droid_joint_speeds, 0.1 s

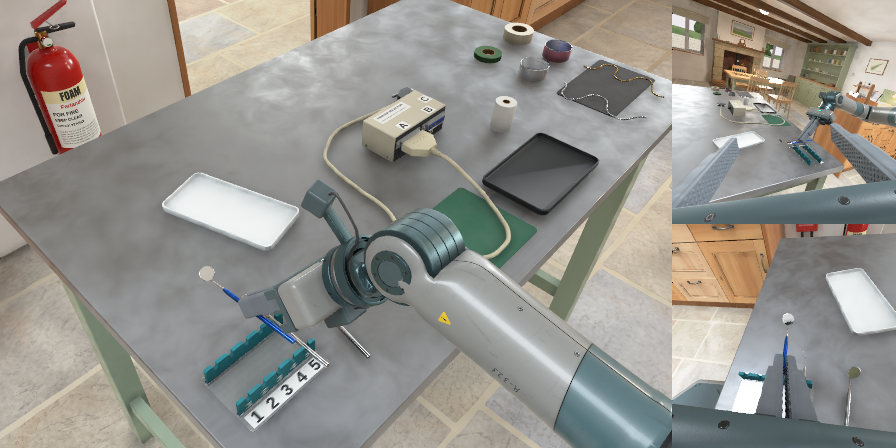R joints -6 75 8 135 -87 57 0, 459 -299 81, 39 61 -70, 69 -69 -22, 4. L joints 38 52 -21 127 -64 49 -9, 505 116 269, 16 -98 -12, -91 -19 37, 128. Torso joints 652. Camera 16 -349 634, 72 -7 -69, -9 -100 2

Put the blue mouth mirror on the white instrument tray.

[1.12, -0.38, -0.76, -0.30, -0.09, 0.50, -0.04, 1.00, 0.00, 0.00, 0.00, 0.00, 0.00, 0.00, 0.00, 0.00, 0.000]
